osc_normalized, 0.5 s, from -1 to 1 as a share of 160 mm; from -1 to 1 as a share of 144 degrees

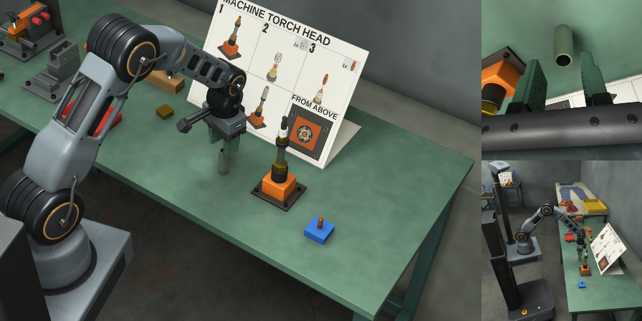R 504 -184 98, 0 0 -100, 52 86 0, 40. Base. Camera -646 -593 1261, 67 21 -71, 33 -94 3

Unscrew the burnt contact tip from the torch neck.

[-0.001, -0.017, 0.471, 0.002, -0.001, -0.345, 0.14, 0.000, 0.000, 0.000]
